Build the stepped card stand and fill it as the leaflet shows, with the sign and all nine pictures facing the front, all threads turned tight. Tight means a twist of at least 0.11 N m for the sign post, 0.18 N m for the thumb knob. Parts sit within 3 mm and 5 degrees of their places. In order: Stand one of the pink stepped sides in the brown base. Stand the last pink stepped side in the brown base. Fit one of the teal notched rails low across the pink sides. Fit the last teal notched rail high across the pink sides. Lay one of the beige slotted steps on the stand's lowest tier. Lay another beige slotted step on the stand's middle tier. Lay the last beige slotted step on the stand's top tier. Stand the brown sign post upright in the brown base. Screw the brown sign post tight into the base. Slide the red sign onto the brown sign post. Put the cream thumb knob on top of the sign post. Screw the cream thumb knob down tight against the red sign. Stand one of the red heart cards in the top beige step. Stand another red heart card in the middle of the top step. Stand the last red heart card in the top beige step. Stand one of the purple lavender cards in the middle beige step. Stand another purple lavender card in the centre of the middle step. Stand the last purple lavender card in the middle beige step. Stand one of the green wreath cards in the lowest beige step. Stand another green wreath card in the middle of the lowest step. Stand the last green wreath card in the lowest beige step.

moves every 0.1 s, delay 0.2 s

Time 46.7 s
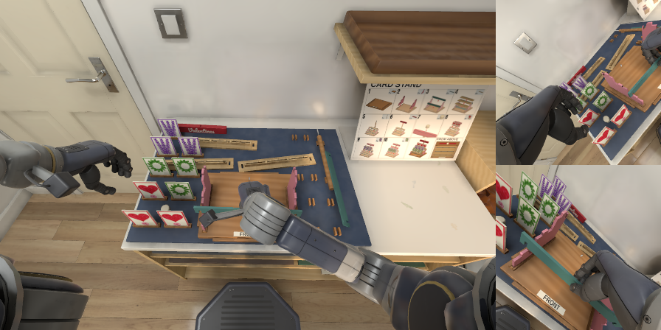C555 R500634313499600498488502599000t517537625i520553626m504552625r488549621l472549609e569623269 L429596313500600500467500405030t515476624i521431625m504431625r488430622l472428609e388598243 E500554

hold
hold
hold
hold
Rt500526489
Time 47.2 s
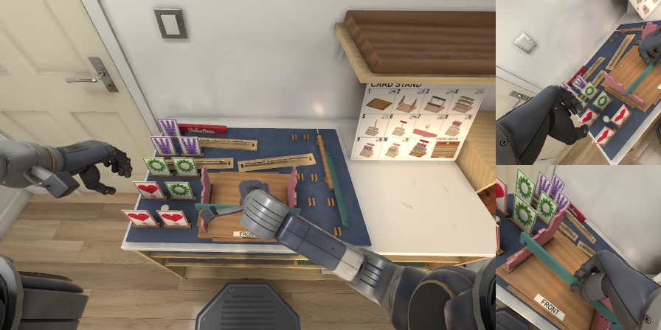C555 R501635315499600498488502599000t517537625i521553626m504552625r488549621l472549609e569623269 L429596313500600500467500405030t515476624i521431625m504431625r488430622l472428609e388598243 E500554

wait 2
R501501500502499500500
R502503500504499499500
R502503500504499499500
R502502500503498500500
hold
R501500499501500500500
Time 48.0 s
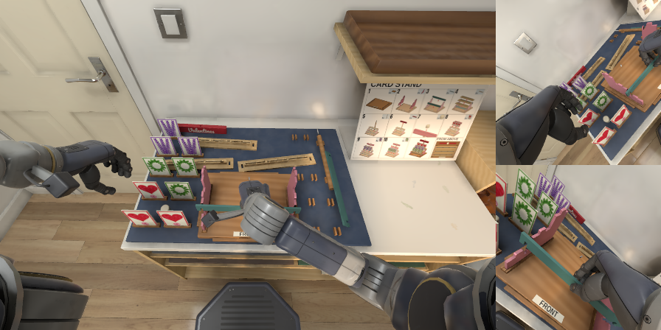C555 R501636316500600503487498599000t516537625i521553626m504552625r488549622l472549609e570623266 L429596313500600500467500405030t515476624i521431625m504431625r488430622l472428609e388598243 E500554

Rt499526489r500497498
hold
R501500499
hold
hold
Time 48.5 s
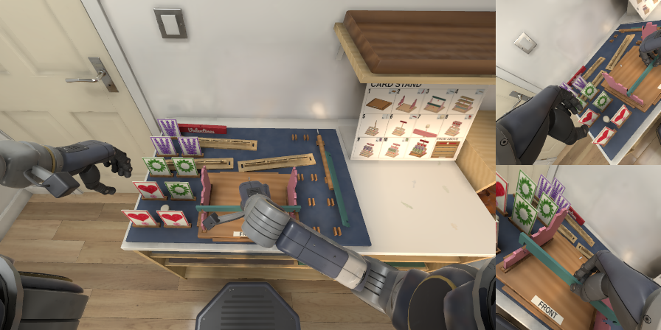C555 R501637316500600504486496599000t516537625i521553626m504552625r487549621l472549609e571623265 L429596313500600500467500405030t515476624i521431625m504431625r488430622l472428609e388598243 E500554

R501504500
R501508501500501500500
R501510500
R501511499
R502511500
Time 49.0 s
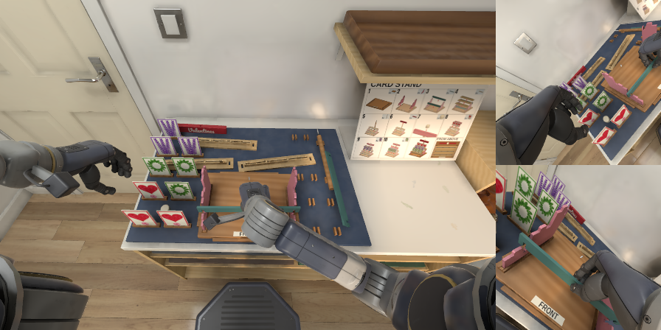C555 R501639316500600504487496599000t516537625i521553626m504553625r487549621l472549609e571624264 L429596313500600500467500405030t515476624i521431625m504431625r488430622l472428609e388598243 E500554

R501510499
R501506498
R501503497t499525490m500499500
R501501497
R501501497
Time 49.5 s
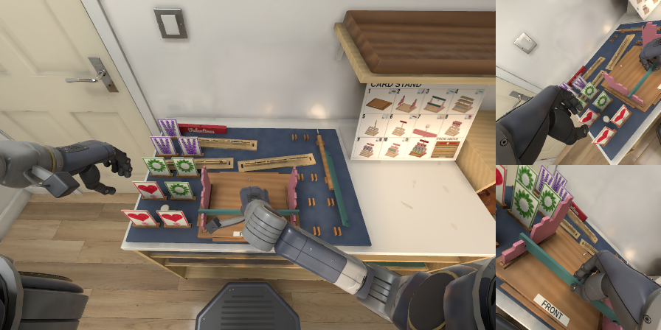C555 R501644316500600504487496599000t516537625i521553626m504553625r487549621l472549609e573624261 L429596313500600500467500405030t515476624i521431625m504431625r488430622l472428609e388598243 E500554

R501502498
R501503499
hold
hold
Rt498525489i498479490r501497499
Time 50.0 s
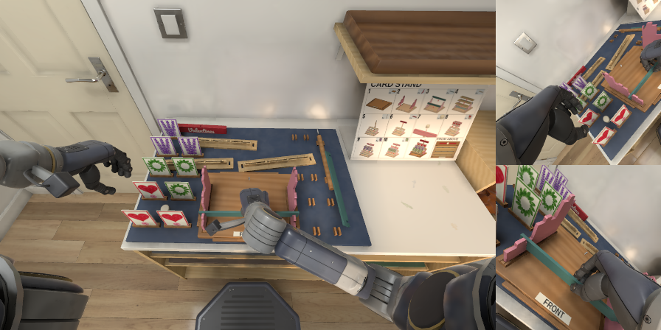C555 R501646315500600504487496599001t516537625i521553626m504553626r487549621l472549609e574624261 L429596313500600500467500405030t515476624i521431625m504431625r488430622l472428609e388598243 E500554

hold
hold
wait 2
R501501499500500501500
R501504499500499502500
R501505499500499502500
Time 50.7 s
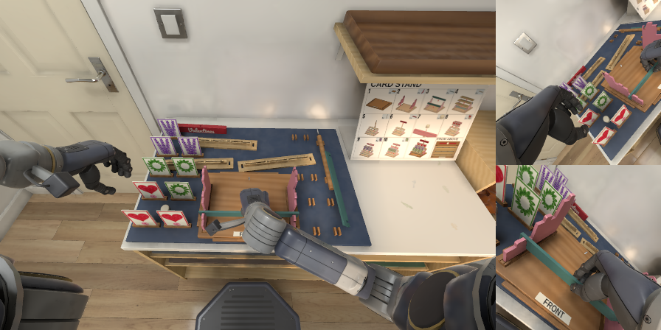C555 R501646315500600504487496599001t516538625i522553626m504553626r487550622l472549609e574624261 L429596313500600500467500405030t515476624i521431625m504431625r488430622l472428609e388598243 E500554

R501504499
hold
hold
hold
Rt498513496i498489496m500499500r500498499
